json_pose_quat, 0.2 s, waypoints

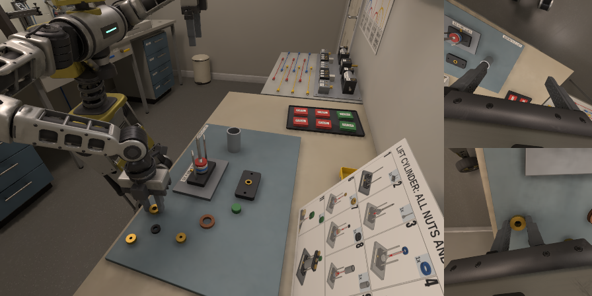R 321 -451 31, 0 0 -100, 100 -7 0, 29. L 403 -26 359, 0 0 -100, 0 100 0, 110. Base. Camera 553 -843 526, -8 80 -60, 100 7 -5
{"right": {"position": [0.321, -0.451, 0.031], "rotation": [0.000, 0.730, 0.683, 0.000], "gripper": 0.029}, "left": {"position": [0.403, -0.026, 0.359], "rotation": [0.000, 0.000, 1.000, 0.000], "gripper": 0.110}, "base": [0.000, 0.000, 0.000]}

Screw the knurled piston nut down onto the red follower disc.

{"right": {"position": [0.320, -0.451, 0.031], "gripper": 0.000}}
